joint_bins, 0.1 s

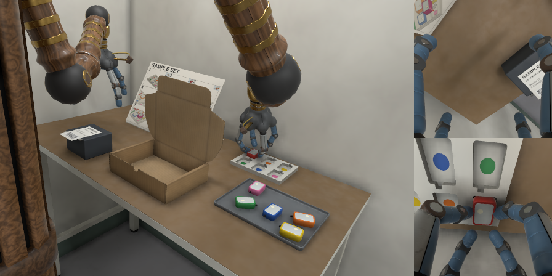R joints 21 39 -67 63 27 -70 -12, 790 -97 838, 26 0 -97, 63 76 17, 45, tips 0 -36 178, 36 3 178, 0 29 175, -28 0 176. L joints -51 17 89 117 -19 -115 43, 476 440 967, 0 0 -100, 0 -100 0, 195, tips 0 110 179, 110 0 179, 0 -110 179, -110 0 179. Torso joints 560. Base. Camera -220 -588 1319, 75 54 -38, 61 -78 9

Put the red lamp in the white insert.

128 128 128 128 128 128 128 38 128 129 128 128 128 127 128 126 127 130 128 127 128 128 128 128 128 128 128 255 128 128 128 128 128 128 128 128 128 128 128 128 128 128 128 128
